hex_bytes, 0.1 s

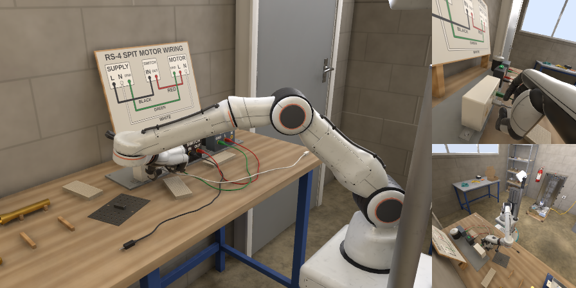R -177 518 1110, -11 86 50, 67 -31 68, 10, tips 23 44 155, 25 87 157, 9 63 96, -14 59 83, -31 58 75. Base. Camera 1407, 0 36 93, 100 1 0

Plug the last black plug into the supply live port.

800800800800800800F1E8008008008008008008007F081F8017DB8258037F4848800800800
